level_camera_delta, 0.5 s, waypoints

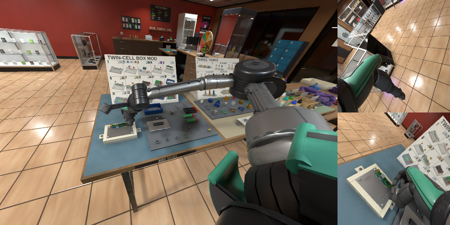R -157 363 397, -4 100 4, -61 -5 79, 0, tips 18 36 106, 19 55 108, 6 44 73, -10 40 65, -22 40 59. L -543 102 -3, 0 100 0, 95 0 -31, 96, tips 15 12 123, 21 -106 124, 4 -106 125, -13 -107 122, -28 -104 102. Base. Head -40 30. Camera 400, 5 59 81, 100 -9 0

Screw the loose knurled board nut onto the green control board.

R500501499500500500504t495497499i505504499m500500500r500500500l500500500 L500500500
